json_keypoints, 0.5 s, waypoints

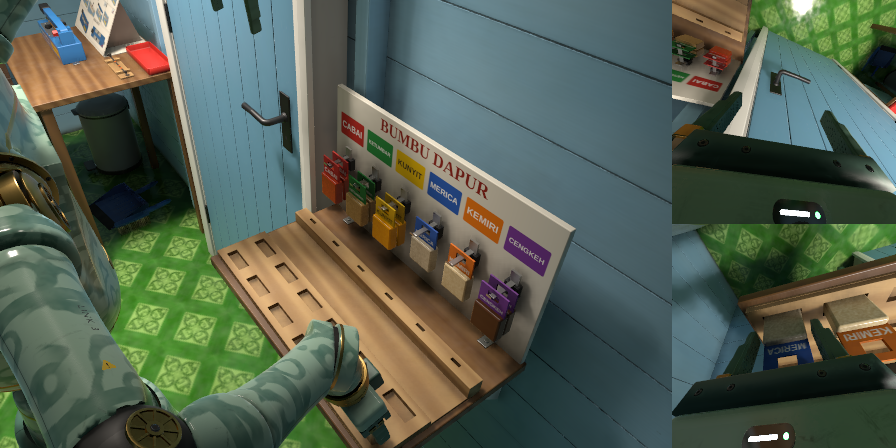R 373 -462 56, 31 -1 -95, 1 100 0, 71. L 522 164 445, 18 14 -97, -16 98 11, 110. Base. Camera 98 -777 780, 44 63 -64, 82 -57 0
{"right": {"points": [335.7, -461.2, 169.7, 372.5, -507.4, 55.8, 373.6, -416.2, 55.6]}, "left": {"points": [500.0, 147.0, 561.9, 511.3, 227.6, 452.4, 532.2, 100.1, 437.8]}, "base": [0.0, 0.0, 0.000]}

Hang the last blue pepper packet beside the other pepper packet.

{"right": {"points": [335.7, -461.1, 167.8, 372.7, -495.6, 53.9, 373.5, -428.2, 53.7]}, "left": {"points": [500.2, 146.9, 561.8, 511.4, 227.6, 452.3, 532.3, 100.1, 437.7]}, "base": [0.2, 0.0, 0.000]}
